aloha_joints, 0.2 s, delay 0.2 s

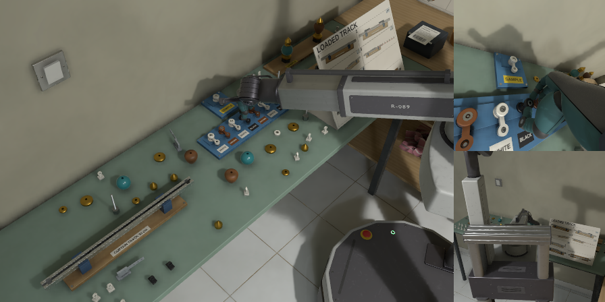R joints -1 74 153 -38 -63 80, 716 -88 39, -1 -1 -100, 42 -91 0, 3, tips 17 31 104, 18 64 105, 7 34 80, -9 30 73, -18 31 65. Torso joints 693. Base. Camera 292 1058 1203, 26 -62 -74, -92 -39 0
[-0.013, 1.292, 0.153, -0.670, -1.105, 1.394, 0.03, 0.017, 0.031, 0.104, 0.018, 0.064, 0.105, 0.007, 0.034, 0.080, -0.009, 0.030, 0.073, -0.018, 0.031, 0.065, 0.693, 0.000, 0.000, 0.000]

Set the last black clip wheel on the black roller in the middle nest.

[-0.014, 1.280, 0.155, -0.674, -1.096, 1.403, 0.02, 0.017, 0.031, 0.104, 0.018, 0.062, 0.104, 0.007, 0.034, 0.081, -0.009, 0.030, 0.072, -0.017, 0.032, 0.066, 0.693, 0.000, 0.000, 0.000]
